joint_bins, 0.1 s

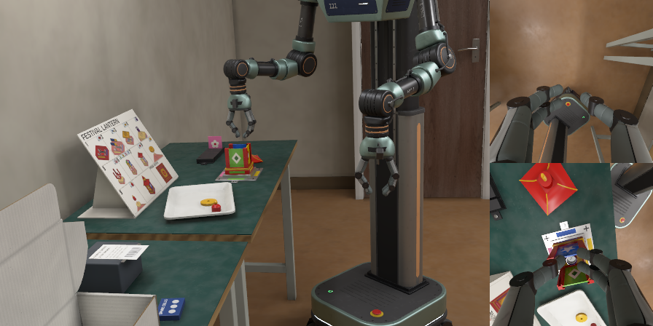R joints -2 10 101 10 -98 -118, 403 -285 149, -1 1 -100, -50 86 1, 16, tips 0 -17 146, 12 16 147, -12 16 147. L joints 10 21 72 20 -83 126, 461 396 93, 1 0 -100, 68 -74 0, 26, tips 0 22 146, 12 -20 146, -12 -20 146. Torso joints 917. Base. Camera 1592 1356 583, -57 -78 -26, -80 60 -7

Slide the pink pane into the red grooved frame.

122 148 129 147 136 152 33 128 128 128 128 128 128 128 128 128 128 128 128 128 128 128 53 128 128 128 128 128 128 128 128 128 128 128 128 128
